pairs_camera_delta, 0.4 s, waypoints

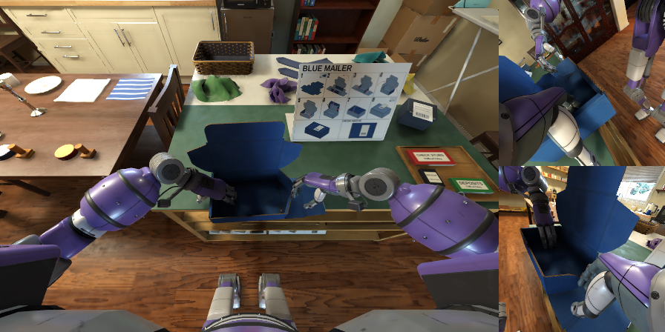R 172 111 552, -30 70 65, -62 -66 42, 33, tips 15 23 125, 21 71 125, 4 71 125, -12 72 122. L -115 125 581, -6 53 85, -100 -5 -4, 96, tips 15 13 123, 21 -106 124, 0 -104 126, -13 -107 121. Base. Head 0 57. Camera 577, 0 -54 -84

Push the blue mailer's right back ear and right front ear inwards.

R: position x=+4 y=+18 z=-10 rotation rx=-0.2 ry=+1.2 rz=+1.8 grip=+1 thumb thumb_x=+0 thumb_y=+0 thumb_z=+0 index index_x=+0 index_y=+0 index_z=+0 middle middle_x=+1 middle_y=+0 middle_z=+0 ring ring_x=+0 ring_y=+0 ring_z=+0 | L: position x=-2 y=+9 z=+7 rotation rx=-0.7 ry=-1.0 rz=+1.6 thumb thumb_x=+0 thumb_y=+0 thumb_z=+0 index index_x=+0 index_y=+0 index_z=+0 middle middle_x=+4 middle_y=+1 middle_z=+0 ring ring_x=+1 ring_y=+0 ring_z=+0 | base forward=+0 left=+0 turn_left=+0.0
